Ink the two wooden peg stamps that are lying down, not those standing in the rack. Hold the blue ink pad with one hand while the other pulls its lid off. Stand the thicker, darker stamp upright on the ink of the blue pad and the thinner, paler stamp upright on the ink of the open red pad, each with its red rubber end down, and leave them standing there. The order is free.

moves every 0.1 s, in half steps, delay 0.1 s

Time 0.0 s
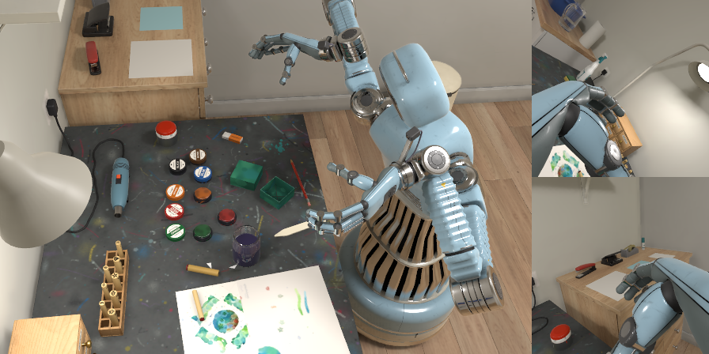C548 R510738565442572462440493580108t516523626i525655627m507655627r489656622l472656603e561725623 L537720436407505538537491592108t516477626i525345627m506345627r489344622l472344603e621761404

hold
R501496502 L503494501
R504484502e504486502 L504482502e484500505
R507470503498500501500e507468503 L505468504498500501500e478496511
R504460502e508454505 L505458504e483486515
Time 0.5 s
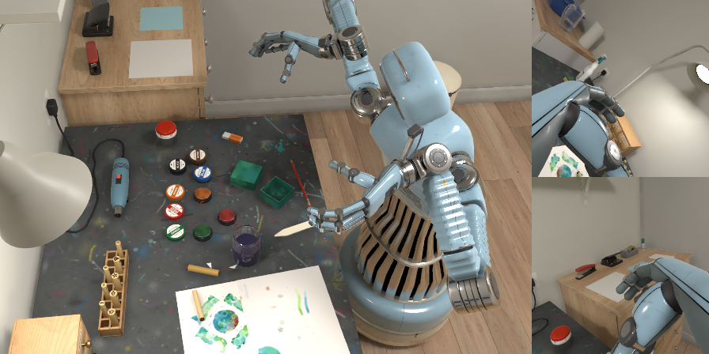C548 R510736565442572462440493580108t516523626i525655627m507655627r489656622l472656603e562724623 L537717436408505538537491592108t516477626i525345627m506345627r489344622l472344603e619761405

R503452501e509448504 L504450502e484476517
R503446501e513446502 L503446501e483472518
R501448502e515446502 L500450500e487472517
R500456500e515446502 L500456500501500502500e493474516
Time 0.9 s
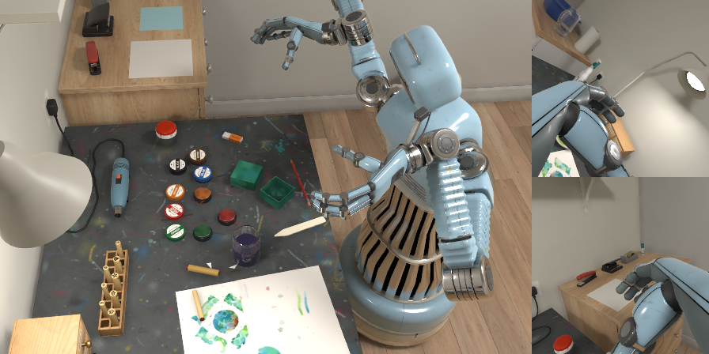C548 R511723566442572462440494580108t516523626i525655627m507655627r489656622l472656603e565710624 L538704437408505538537491592108t516477626i525345627m506345627r489344622l472344603e614754409

R500460500e514448503 L500460500e497476514
R502458499e513450502 L500460500e498474515
R501458502e514450501 L501458502e495472515
R500464500e515450502 L500462500e498476515
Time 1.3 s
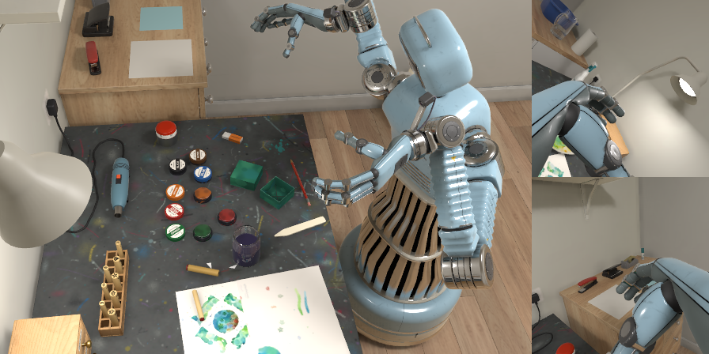C548 R511715566442572462440494580108t516523626i525655627m507655627r489656622l472656603e568701624 L538696437408504538537491592108t516477626i525345627m506345627r489344622l472344603e614750412

R499462498e514448501 L499462498e496476516
R500458500e514448501 L499460498e493474519
R500460500e514448501 L500462500e493476519
R500460500e515446498 L500464500e491478520
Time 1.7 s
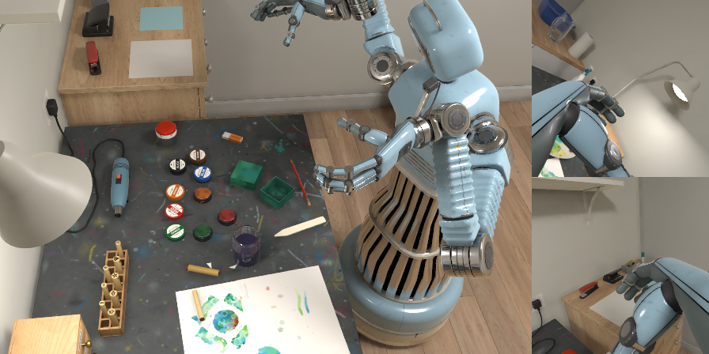C548 R510707566442572462440494580108t516523626i525655627m507655627r489656622l472656603e571690625 L538688437408504538537491592108t516477626i525345627m506345627r489344622l472344603e613744415

R499462498e515446498 L497464499e486480523
R499470498e512448497 L496472498e487486524
R496482498500500500500e508458498 L496484498501500497500e486498523
Le481508519
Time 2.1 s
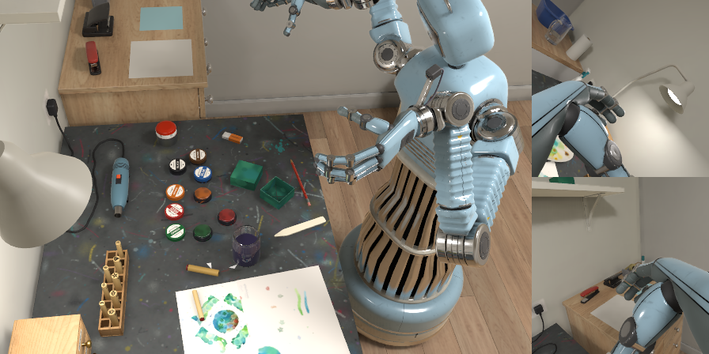C548 R510699565442572462440494580108t516523626i525655627m507655627r489656622l472656603e574678624 L537681436408505538537491592108t516477626i525345627m506345627r489344622l472344603e611740420

L499500498
R500500500 L500500500
hold
hold
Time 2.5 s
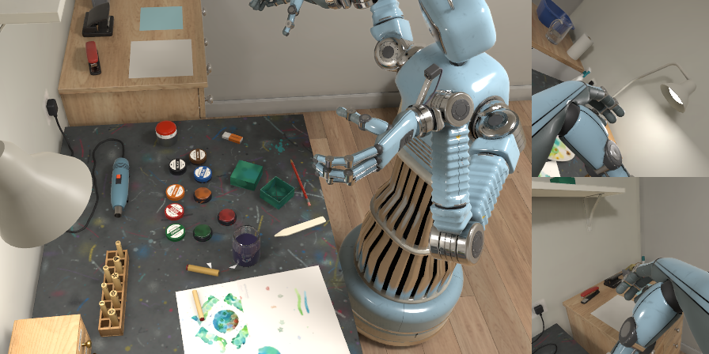C548 R510699565442572462440493580108t516523626i525655627m507655627r489656622l472656603e575675624 L537681436408506538537490592108t516477626i525345627m506345627r489344622l472344603e608742422

hold
Rr500497501 L500498500
Rr499473504l501488509
Ri501500500r500429489l505449516
Rr501418463l508415493
Rr502440448l507421456
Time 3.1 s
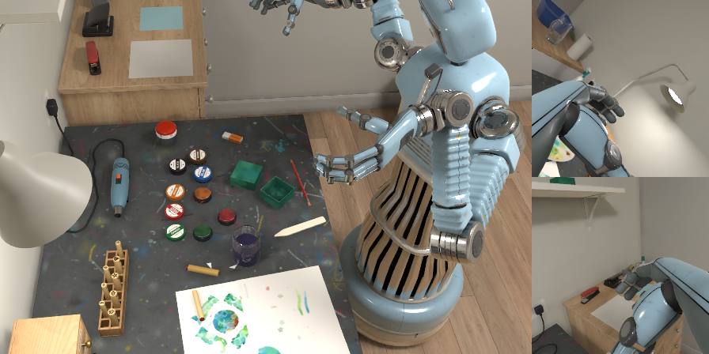C548 R510699565442572462440493580108t516523626i525655627m507655627r488624626l474639614e575675624 L537681436408506538537490592108t516477626i525345627m506345627r489344622l472344603e608741422

Rr501476463l504456449
Rr501494486l501490465
Rr501499497l501499490
Rr501499497
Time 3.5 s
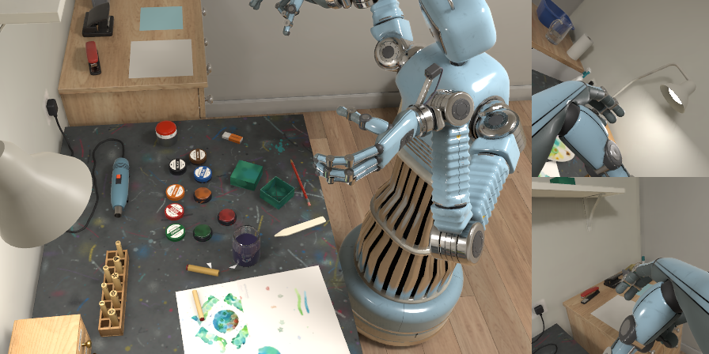C548 R510699565442572462440493580108t516523627i526655627m507655627r490565576l479560569e575675624 L537681436408506538537490592108t516477626i525345627m506345627r489344622l472344603e608741422

Rl501500497
Rr500499497
Lr500510503l500502501
Lr499542502l502525514
Li501500500r500576481l506568510
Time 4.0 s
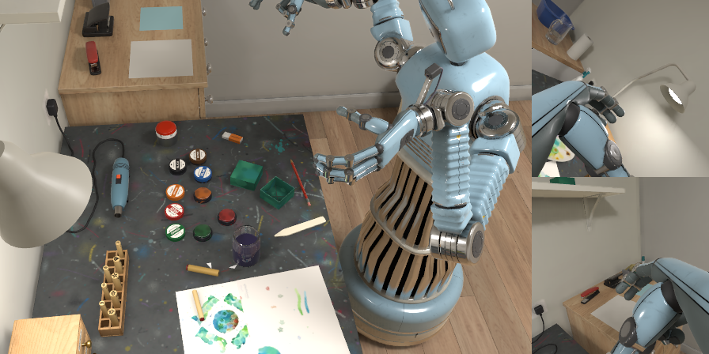C548 R510699565442572462440493580108t516523626i526655627m507655627r491563573l480560564e575675624 L537681436408506538537490592108t516477626i525345627m506345627r489346623l472345604e608741422

Rr500500499 Lr502578455l509588477
Lr502549454l506566448
Lr502517472l503529453
Ll500502478
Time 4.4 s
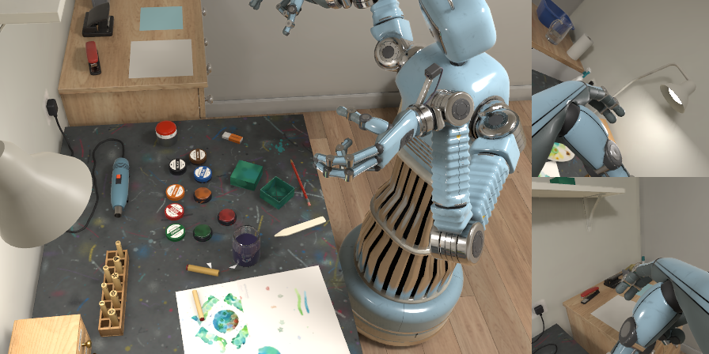C548 R510699565442572462440493580108t516523626i526655627m507655627r491563572l480560563e575675624 L537681436408506538537490592108t516478627i526345627m506345627r490433586l480436589e608741422

Lr501501497l502500496
Lr500501497l501500497
hold
R502500499 Lr500501497
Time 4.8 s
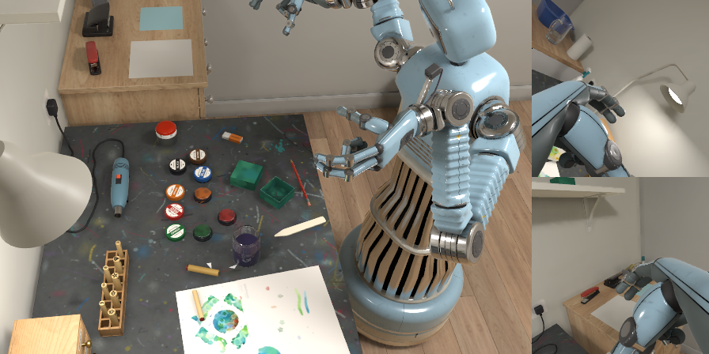C548 R510699565442572462440493580108t516523626i526655627m507655627r491563572l480560563e575675624 L537681436408506538537490592108t516477626i526345627m506345627r491436577l480439566e608741422

R499508494498498497500 Lr500501497l500500498
R494522487491494489500
R491538477482492483500e484512505 Lr500500498
R491552466475490478500e486510504
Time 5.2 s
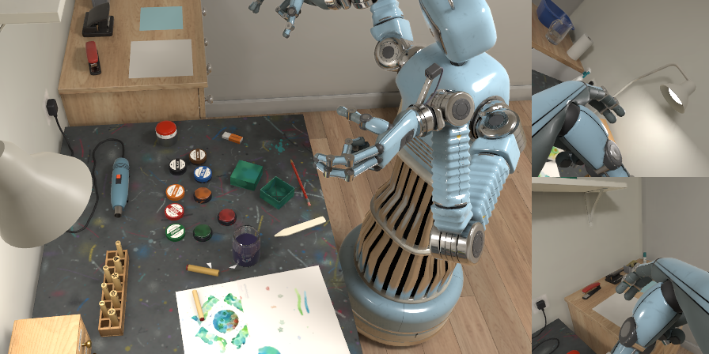C548 R509702563445573459438498579108t516523626i526655627m507655627r491563572l480560563e573676624 L537681436408506538537490592108t516477626i526345627m506345627r491438574l479440563e608741422

R495562454469488472500e477516505
R500572442461488463500e469524507 Lr500499499
R506578429452488456500e465530507
R514576416442490451500e461536510
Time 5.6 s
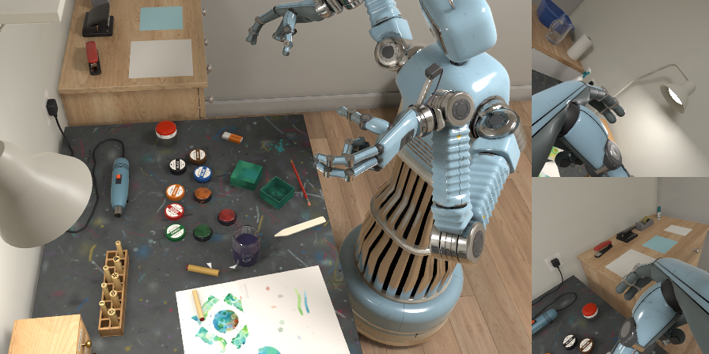C548 R509715553465571438435530570108t516523626i526655627m507655627r491563572l480560563e569679625 L537681436408506538537490592108t516477626i526345627m506345627r491438573l479439563e609741423

R523568407434494446500e457542510
R527556399426498440500e454550509
R526538393420506434500e451556509
R519514392416514427500e451560504
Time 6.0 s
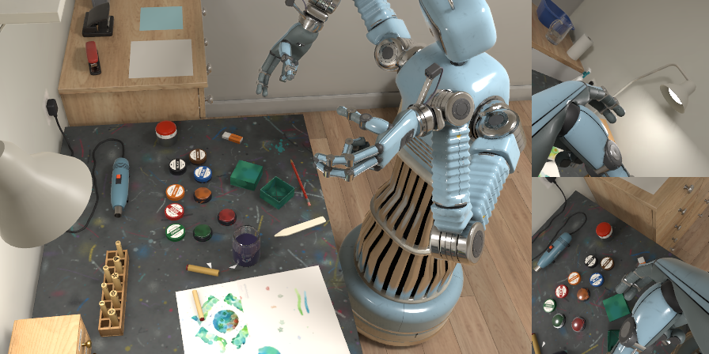C548 R514729531492541409456580540108t516523626i526655627m507655627r491563572l480560563e560688626 L537681436408506538537490592108t516477626i526345627m506345627r491437572l479439563e608741423

R506496398413522422500
R482480410412532418500
R455470427415542414500
R429470445419550409500
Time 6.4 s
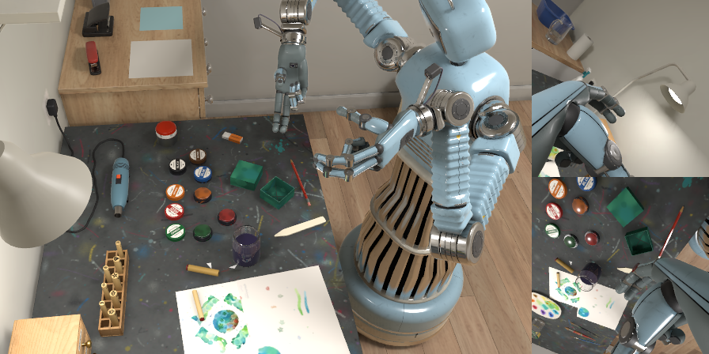C548 R515727509481483403512597481108t516523626i526655627m507655627r491563572l480560563e550701627 L537681436408506538537490592108t516477626i526345627m506345627r491437572l479439563e608741422

R411478465424554406500e466572495
R402492485428558406500e476560496
R399512503436562403500
R401544518445562402500
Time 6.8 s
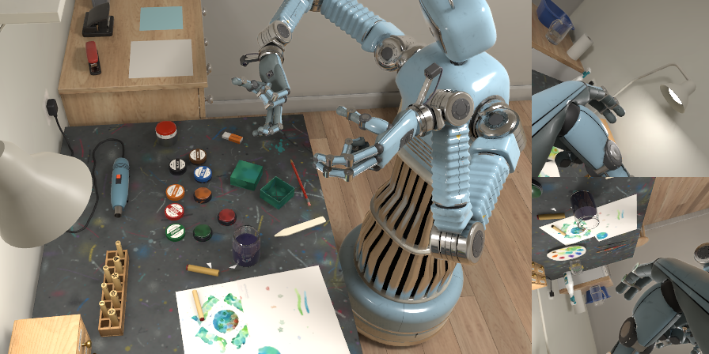C548 R494721502427468440544545422108t516523626i526655627m506655627r491563572l480560563e542716626 L537681436408506538537490592108t516477626i526345627m506345627r491437572l479439563e609741423

R407574529452562403500e483552487
R421596539459564403500e484554486
R442604547466562406500e489544490
R462588549467560412500e491534489
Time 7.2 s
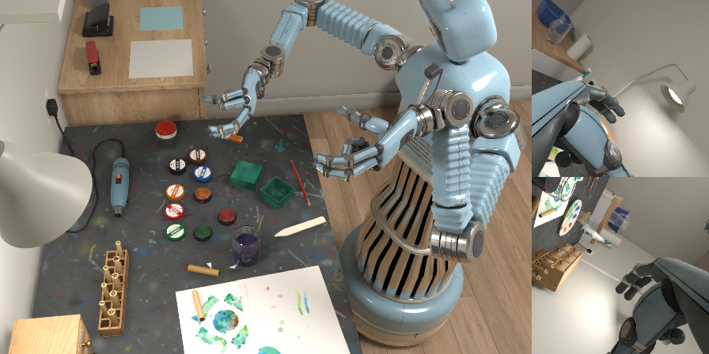C548 R471741512405529492504483401108t516523626i526655627m507655627r491563572l480560563e538729623 L537681436408506538537490592108t516477626i526345627m506345627r491437572l479439563e608741422

R478560549466558418500e493522493
R495532545465556423500e494516494
R508514540464552430500e495512491
R519502535467546438500e497508495
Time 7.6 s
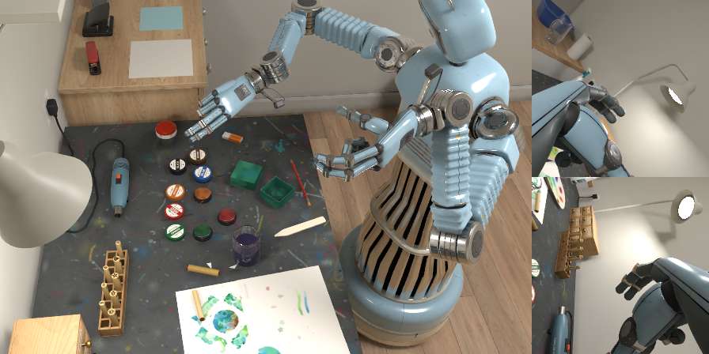C548 R468755522435575510455473415108t516523626i526655627m507655627r491563572l480560563e537733622 L537681436408506538537490592108t516477626i526345627m506345627r491437572l479439563e608741422

R526500531472540447500e497506495
R530502526478536452500e497506499
R531498523482530459500e497504495
R530496519486524466500e497502495
